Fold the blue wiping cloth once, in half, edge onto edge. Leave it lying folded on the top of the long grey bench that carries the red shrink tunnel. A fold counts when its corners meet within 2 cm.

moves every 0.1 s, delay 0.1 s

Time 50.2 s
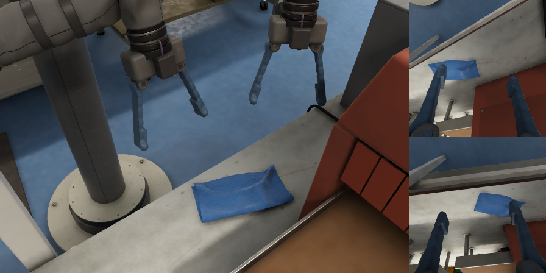C546 R482619367515597480580500560124e393567354 L541619387499597475600500495124e542569485

hold
hold
hold
hold
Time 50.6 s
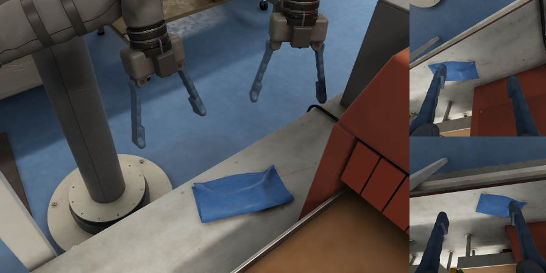C546 R482619367514597480580500560124e394567354 L541619387499597476600500495124e542569485

hold
hold
hold
hold
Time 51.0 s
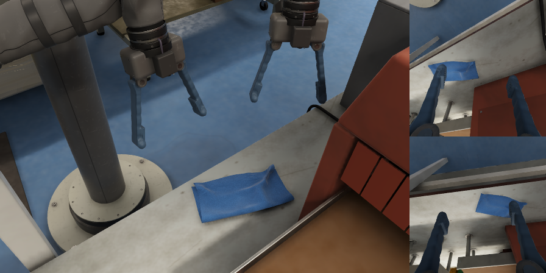C546 R482619367514597480580500560124e394567354 L541619387499597476600500495124e542569485

hold
hold
hold
hold
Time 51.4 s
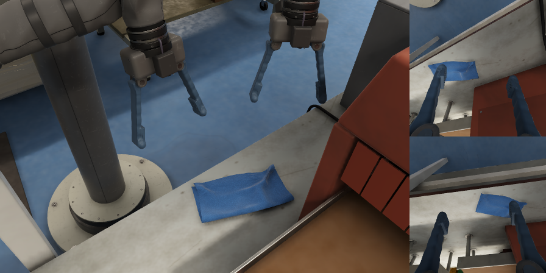C546 R482619367514597480580500560124e394567354 L541619387499597476600500495124e542569485

done
